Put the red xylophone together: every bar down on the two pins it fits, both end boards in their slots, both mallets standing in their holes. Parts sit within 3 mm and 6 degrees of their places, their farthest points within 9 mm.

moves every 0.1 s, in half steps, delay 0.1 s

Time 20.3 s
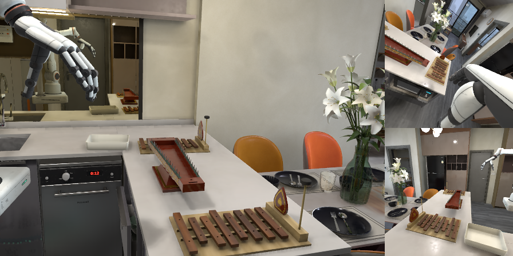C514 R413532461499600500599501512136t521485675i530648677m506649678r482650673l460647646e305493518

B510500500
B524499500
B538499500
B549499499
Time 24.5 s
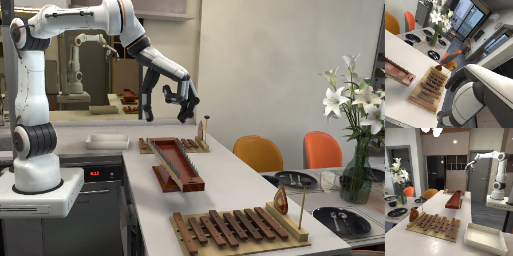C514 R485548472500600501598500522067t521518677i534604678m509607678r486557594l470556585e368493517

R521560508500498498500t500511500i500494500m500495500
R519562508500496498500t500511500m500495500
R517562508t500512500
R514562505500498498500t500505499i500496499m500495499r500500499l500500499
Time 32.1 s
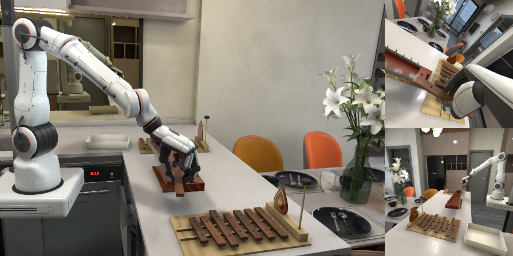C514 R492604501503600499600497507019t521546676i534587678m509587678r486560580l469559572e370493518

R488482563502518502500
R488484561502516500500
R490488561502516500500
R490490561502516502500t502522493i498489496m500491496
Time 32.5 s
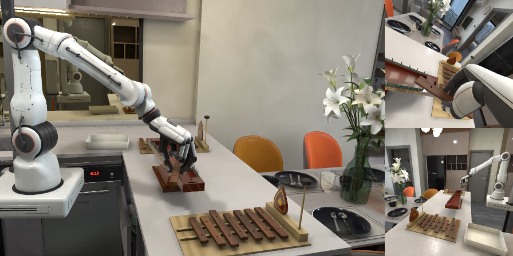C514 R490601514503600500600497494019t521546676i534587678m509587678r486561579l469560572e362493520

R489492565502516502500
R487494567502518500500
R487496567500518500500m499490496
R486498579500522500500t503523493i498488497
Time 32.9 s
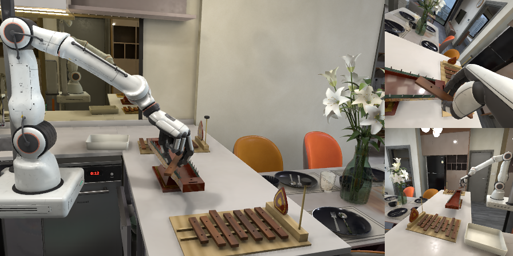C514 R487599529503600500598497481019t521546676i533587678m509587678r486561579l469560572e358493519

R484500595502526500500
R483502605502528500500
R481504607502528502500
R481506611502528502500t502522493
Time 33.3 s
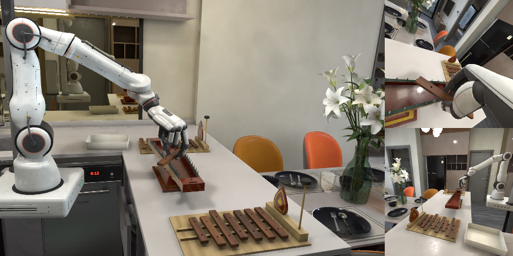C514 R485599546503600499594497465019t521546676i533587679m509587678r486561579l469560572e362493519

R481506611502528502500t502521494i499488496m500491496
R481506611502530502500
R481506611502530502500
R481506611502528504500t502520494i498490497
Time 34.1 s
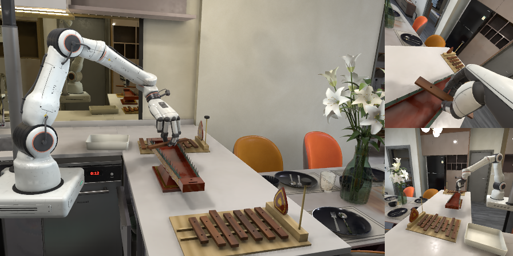C514 R476601597503600497567496426020t521546677i534586679m509587678r486561579l469560572e385499544

R481508607502528504500
R481506607502528502500
R481506609504528502500
R481508603504526502500
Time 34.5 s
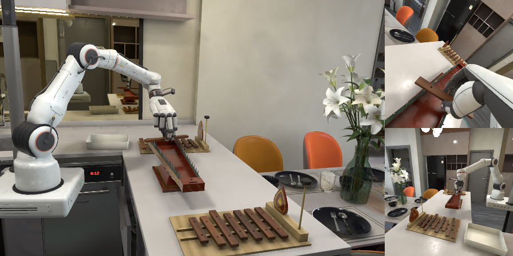C514 R472602621503600496549495413020t521546677i534586679m508587678r486561579l469560572e394510564

R485510589502524502500
R488512577502522502500
R490520559504516502500
R492524541504510502500
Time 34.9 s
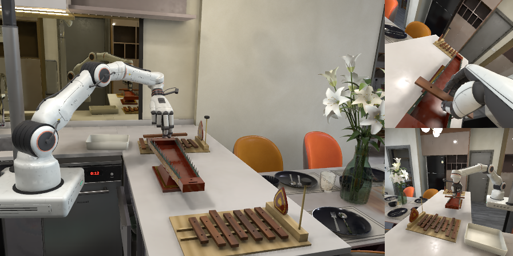C514 R469605641502600495533495406020t521546677i534586679m508587678r486561579l469560572e400529582

R496516520
hold
hold
R500498496502500500500
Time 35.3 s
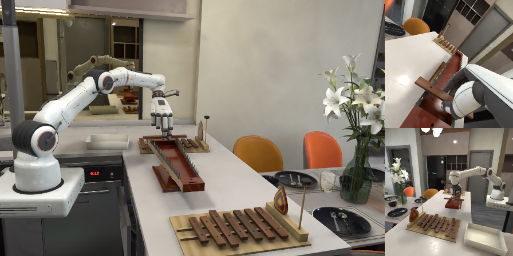C514 R468608645501600496530496405020t521546677i534587679m508587678r486561579l469560572e402537587

hold
hold
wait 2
R498496496
R499496494
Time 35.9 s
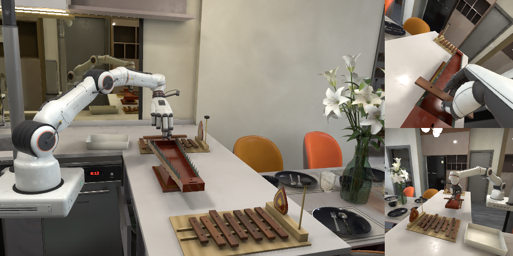C514 R468608645501600497530497405020t521546677i534587679m508587678r486561579l469560572e402537587

hold
hold
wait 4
R498498498500502500500
R498502498504504500500
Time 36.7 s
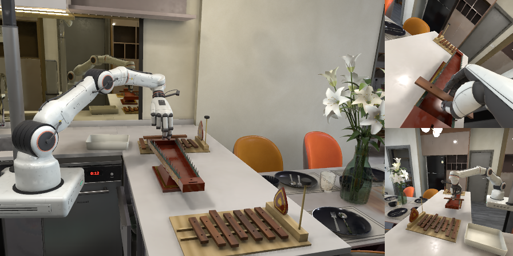C514 R468608644501600497530497405020t521546677i534587679m508587678r486561579l469560572e402536586

R498506496504504500500
R498508496
R498510498
R498510498
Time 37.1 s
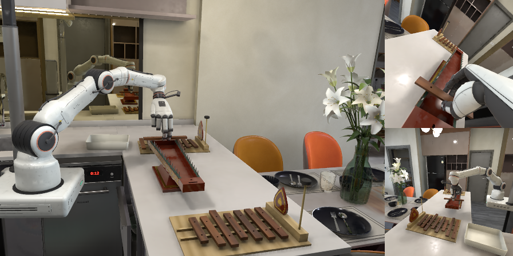C514 R468610644501600498528498404020t521546677i534587679m508587678r486561579l469560572e402536586

R498508496502500500500
R498508496
R498508498
R498510498
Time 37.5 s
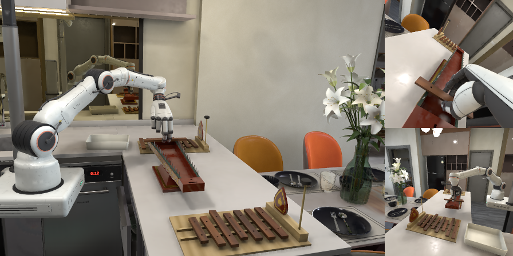C514 R468612644501600499528499404020t521546677i534586679m508587678r486561579l469560572e402536586

R498508498
R498506496
hold
hold
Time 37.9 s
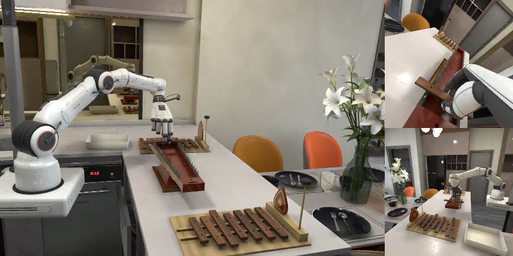C514 R468614644501600499528499404020t521546677i534586679m508587678r486561579l469560572e402537586

R498498498
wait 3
Rt501511497i499494498m500495498
Rt500502500i500499500m500499500
Rt500499500i500501500m500501500
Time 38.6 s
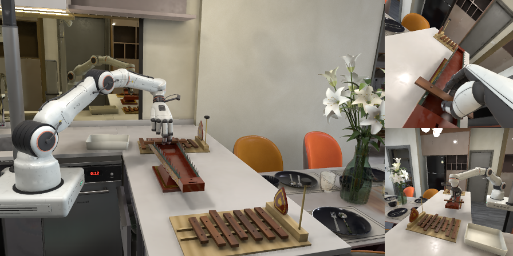C514 R468615644501600499528499404020t521546677i534587679m508587678r486561579l469560572e402537586

Rt500499500i500502500m500502500
Rt500499500i500502500m500502500
Rt500498500i500503500m500503500
Rt500494500i500506500m500506500r500498503l501498503
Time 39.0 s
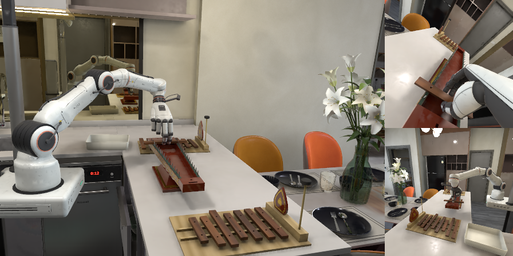C514 R468615644501600499528499404024t521543677i534589679m509590678r486561579l469560572e402537586

Rt500495500m500504500r500499505l500498504
Rr500495507l501497508
Rt501500500r500498508l500499505
Rr500500506l500500504
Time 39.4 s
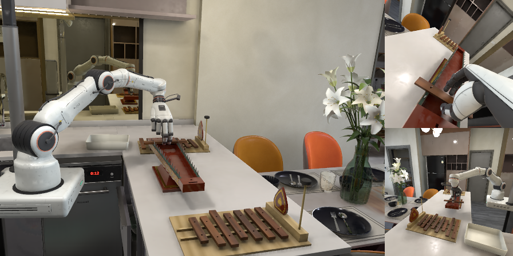C514 R468615644501600499528499404035t521538677i534595679m509594678r486559585l469557577e402537586

Ri500499499r500501505l501500502
R498490496r500500503l501500502
R499470490500498500500r500500503l501500502
R503452474500494500500r500500502l500500502
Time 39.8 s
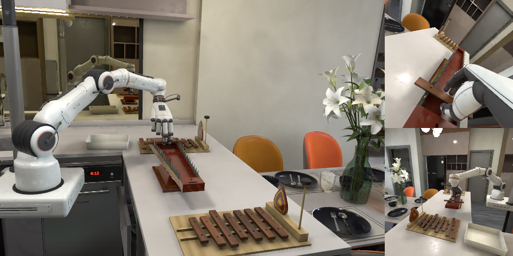C514 R468614644501600499528499404034t521539677i534594678m509594678r486558592l469557582e402536586

R510442445500486500500l500499502
R519448415500478500500
R523466398500474500500l501499501
R523486392498472500500
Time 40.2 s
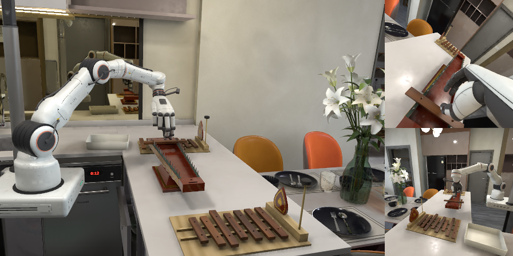C514 R471604634501600499538499407034t521539677i534594678m509594678r486558594l469556584e399522576

R523496392498470498500
R525498390498472498500
R526498388498472498500
R525498390498472498500
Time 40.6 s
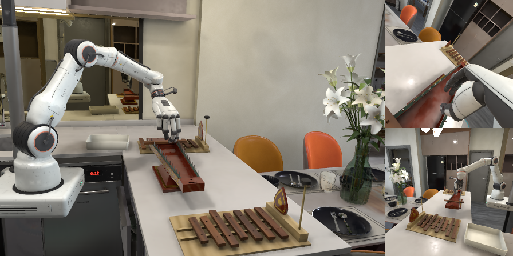C514 R477602611501600500557500418034t521539677i534594678m509594678r486558594l470555584e393506557

R525498390498470498500
R525498390498470498500
R526498388498472498500
R526498388498472498500
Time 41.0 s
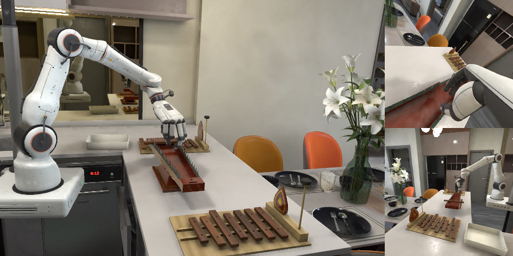C514 R482602588501600500574499433034t521539677i534594678m509594678r486558594l470555584e385498540

R525498390498472498500
R528498388498470498500
R527498390498472498500
R527498390498472498500
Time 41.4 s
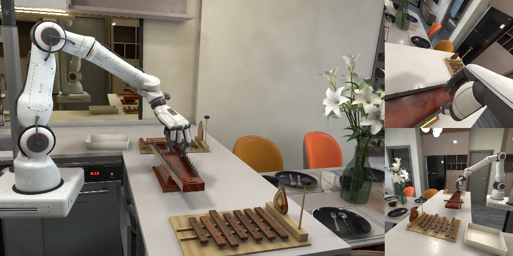C514 R488603564501600501587500451034t522539677i534594678m509594678r486558594l470555584e376494527

R528498388498472496500
R525498390498472496500
R522498402498474498500
R521498410498476498500
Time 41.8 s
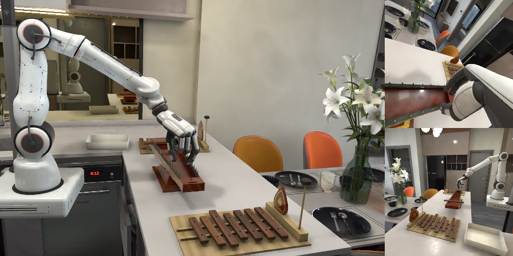C514 R493603541501600501596499471034t522539677i534594678m509594678r486558594l470555584e369493521

R521498418498480498500
R517498427498482498500
R515498435498484498500
R514500437498484498500
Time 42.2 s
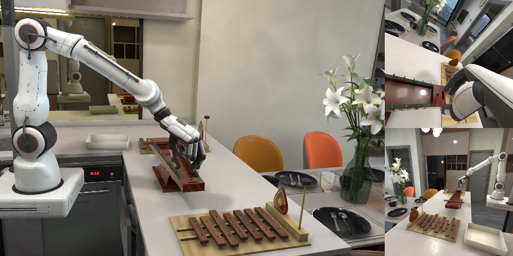C514 R498603524502600501599499487034t522539677i534594678m509594678r486558594l470555584e370493520

R514502437498484498500
R514506437498484498500
R514508437498484498500
R517510433498482498500
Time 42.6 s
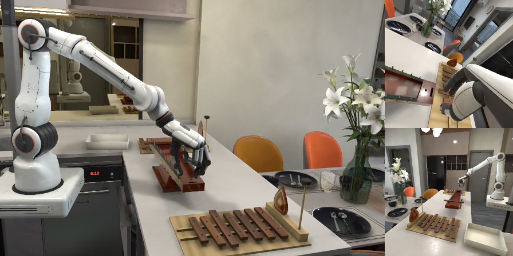C514 R501604511502600501600498499034t522539677i534594678m509594678r486558594l470555584e375494518

R515516429500480498500
R518524425500480498500
R518540421498478498500
R518558419498478500500
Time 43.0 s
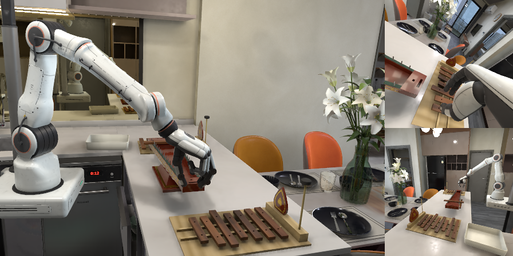C514 R505607496503600502599497513034t522539677i534594678m509594678r486558594l470555584e384495513

R515576431498482500500
R511586451498486498500
R505576474
R501554490
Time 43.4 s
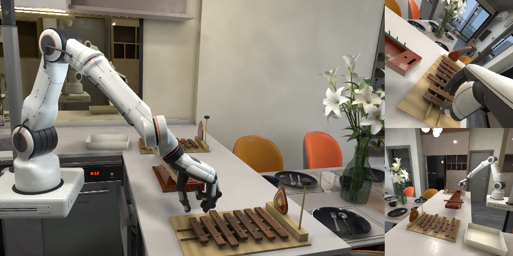C514 R508623481502600502596497527034t522539677i534594678m509594678r486558594l470555584e399502503

R498526500
R496506502
hold
hold
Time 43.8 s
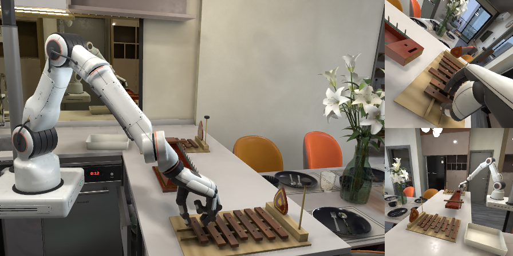C514 R509631480503600501596497528034t522539677i534594678m509594678r486558594l470555584e403504501

hold
hold
R498498502
R498498504
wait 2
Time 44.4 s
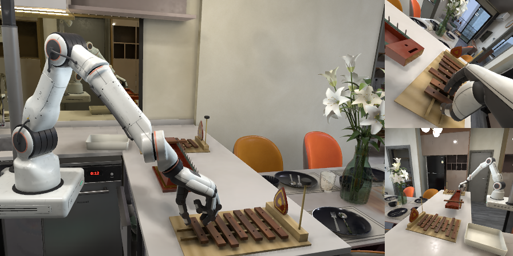C514 R509631480503600501596497528034t522539677i534594678m509594678r486558594l470555584e402504501

hold
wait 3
R500514502500498500500
R502528502500496500500
R502530502
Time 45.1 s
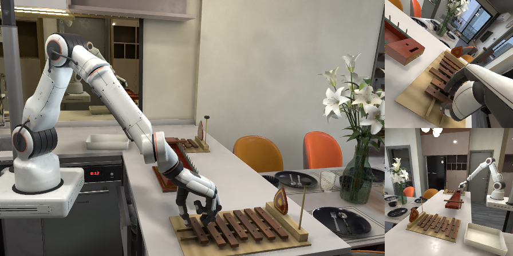C514 R509633480503600501596497529034t522539677i534594678m509594678r486558594l470555584e403504501

R498518500
R484508496
R473500493
R471496491
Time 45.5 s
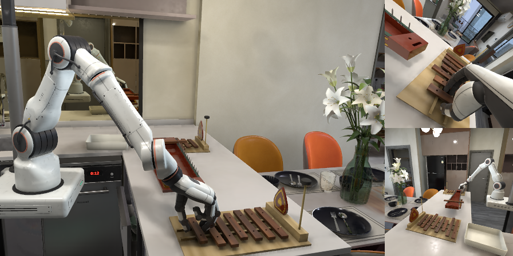C514 R508637480503600501596497529034t522539677i534594678m509594678r486558594l470555584e405506499

R477498494
R496500500
R512502505
R512510505
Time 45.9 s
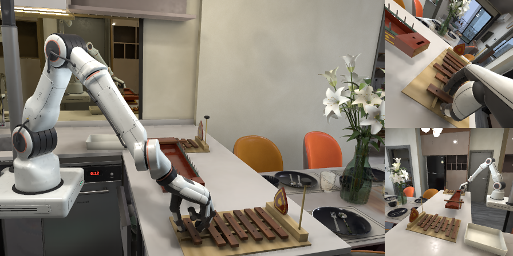C514 R505636479503600501596496529034t522539677i534594678m509594678r486558594l470555584e403505499

R504514502
R498510500
hold
hold
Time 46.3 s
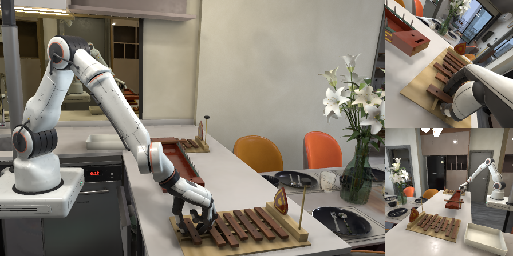C514 R506639479503600501596497529034t522539677i534594678m509594678r486558594l470555584e405506499

Rt500507500i500495501m500494500
Ri500490500m500489499
Ri500495500m500494500
Ri500494500
